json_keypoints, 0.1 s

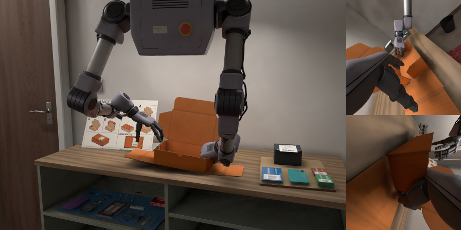R 272 -128 22, 75 -11 -65, 15 99 0, 0, tips 14 36 124, 21 48 125, 5 50 124, -11 50 122, -28 47 109. L 261 165 125, 17 -12 -98, 9 99 -10, 96, tips 15 12 123, 26 -105 125, 5 -106 126, -16 -101 122, -39 -98 105. Base. Camera -1231 -191 498, 97 16 -17, 16 -99 -1
{"right": {"points": [182.1, -114.7, 100.2, 270.5, -137.5, 21.7, 273.4, -117.7, 21.8], "thumb": [13.7, 36.3, 123.7], "index": [20.5, 48.3, 124.7], "middle": [5.0, 49.9, 124.1], "ring": [-11.0, 50.0, 121.5], "little": [-28.1, 47.4, 108.7]}, "left": {"points": [241.3, 179.1, 242.4, 266.8, 222.4, 119.0, 255.8, 107.5, 131.0], "thumb": [15.1, 12.2, 123.0], "index": [25.9, -105.0, 124.6], "middle": [5.0, -105.7, 125.8], "ring": [-15.6, -100.6, 122.4], "little": [-38.8, -97.8, 105.5]}, "base": [0.0, 0.0, 0.000]}

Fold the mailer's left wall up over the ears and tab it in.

{"right": {"points": [174.7, -108.3, 87.4, 264.5, -129.8, 10.1, 267.9, -109.7, 11.1], "thumb": [18.8, 66.2, 109.9], "index": [19.0, 34.5, 117.4], "middle": [5.0, 44.1, 120.8], "ring": [-11.1, 47.1, 119.7], "little": [-28.6, 46.6, 108.6]}, "left": {"points": [239.9, 180.5, 242.3, 265.3, 223.9, 118.8, 254.3, 109.0, 130.7], "thumb": [15.7, 11.8, 122.9], "index": [26.4, -105.1, 125.0], "middle": [5.0, -106.8, 125.6], "ring": [-16.4, -106.5, 122.1], "little": [-39.3, -101.9, 103.3]}}
